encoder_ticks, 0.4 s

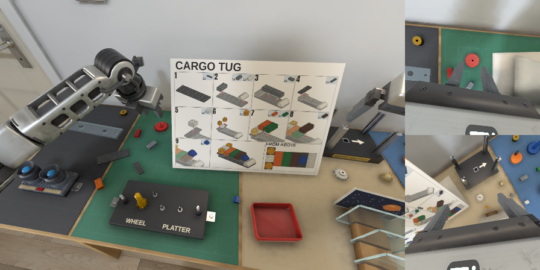R joints -8 74 29 134 -112 106 63, 344 -407 1008, 36 -22 -91, -53 -85 0, 110. L joints 60 26 -57 86 -129 83 24, 572 107 891, 38 -16 -91, -39 -92 0, 39. Torso joints 391. Base. Camera 119 -8 1263, 67 -7 -74, -10 -100 0
1958,2895,2377,3575,778,3250,2765,110,2730,2343,1402,3026,576,2994,2325,39,391,0,0,2048

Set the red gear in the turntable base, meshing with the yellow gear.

1958,2895,2377,3575,778,3250,2765,110,2722,2331,1394,2996,567,2968,2313,39,391,0,0,2048
